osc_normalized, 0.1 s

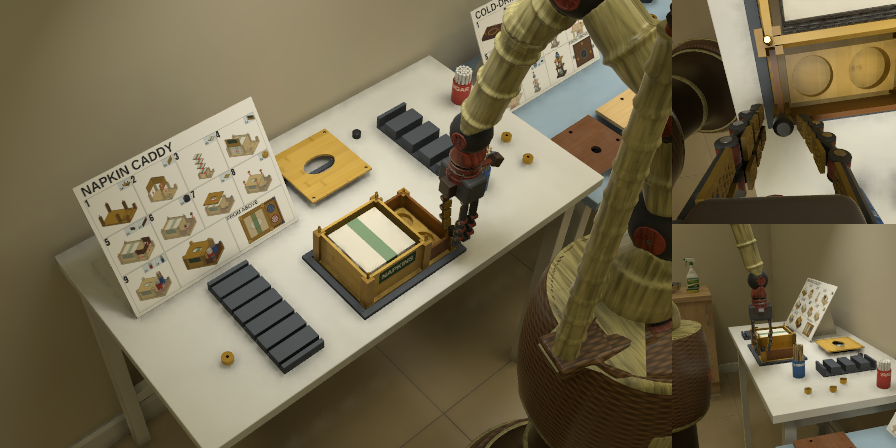R 391 172 75, 2 1 -100, 98 19 2, 43. Base. Camera -621 863 1447, 61 -25 -75, -38 -92 0

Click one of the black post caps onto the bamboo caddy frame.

[0.010, 0.001, 0.082, 0.000, 0.000, 0.000, 0.33, 0.000, 0.000, 0.000]
